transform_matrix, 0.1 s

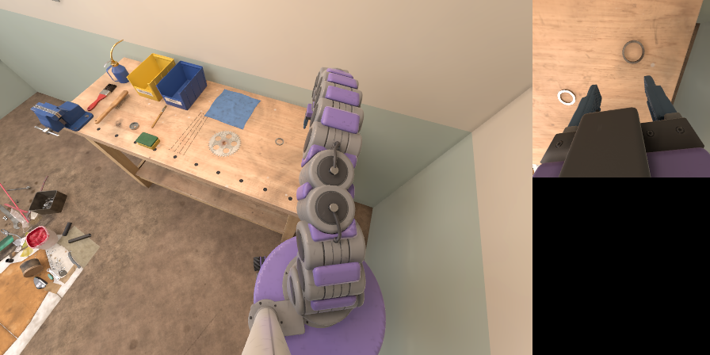R 703 -157 99, 12 -2 -99, -24 -97 -1, 68. Base. Head -6 62. Camera 40 134 862, 47 -5 -88, -10 -100 0
matrix: 0.963 -0.242 0.120 0.703 -0.241 -0.970 -0.024 -0.157 0.122 -0.005 -0.992 0.099; gripper: 0.068
base: 0.000 0.000 0.000
head: -0.098 1.076

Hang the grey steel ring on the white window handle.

matrix: 0.959 -0.250 0.135 0.719 -0.248 -0.968 -0.035 -0.186 0.139 0.000 -0.990 0.093
